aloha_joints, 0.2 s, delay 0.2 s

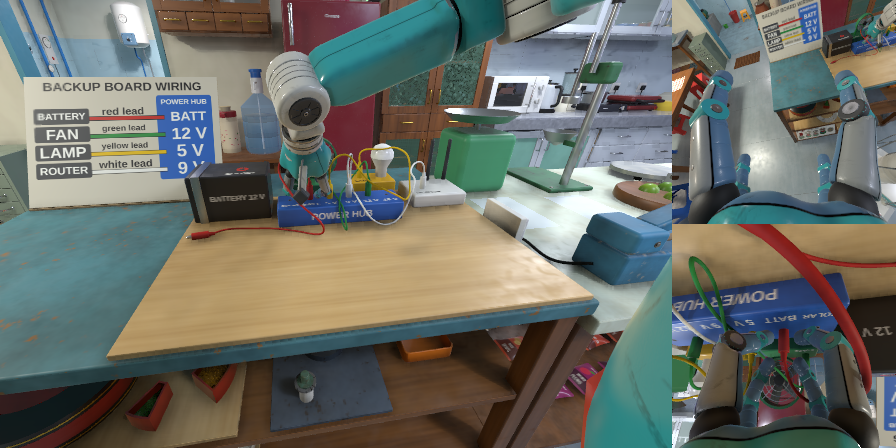R joints 70 62 -85 100 45 -76 64, 550 -385 82, 45 -41 -79, 89 12 44, 35, tips 0 -24 123, 24 0 123, 0 24 123, -24 0 123. L joints 5 74 51 132 -74 81 -51, 341 368 429, 72 -48 -50, -29 -86 42, 126, tips 0 73 123, 73 0 123, 0 -73 123, -73 0 123. Torso joints 470. Base. Head -44 28. Camera 142 -63 272, 64 -61 -47, -69 -72 0
[0.081, 1.298, 0.885, 2.297, -1.297, 1.414, -0.883, 1.00, 0.000, 0.073, 0.123, 0.073, 0.000, 0.123, 0.000, -0.073, 0.123, -0.073, 0.000, 0.123, 1.220, 1.087, -1.484, 1.745, 0.794, -1.332, 1.120, 0.27, 0.000, -0.024, 0.123, 0.024, 0.000, 0.123, 0.000, 0.024, 0.123, -0.024, 0.000, 0.123, 0.470, 0.000, 0.000, 0.000, -0.767, 0.489]

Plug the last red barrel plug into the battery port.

[0.081, 1.297, 0.886, 2.297, -1.297, 1.414, -0.883, 1.00, 0.000, 0.073, 0.123, 0.073, 0.000, 0.123, 0.000, -0.073, 0.123, -0.073, 0.000, 0.123, 1.223, 1.093, -1.479, 1.790, 0.793, -1.364, 1.144, 0.27, 0.000, -0.024, 0.123, 0.023, 0.000, 0.123, 0.000, 0.024, 0.123, -0.024, 0.000, 0.123, 0.470, 0.000, 0.000, 0.000, -0.764, 0.488]
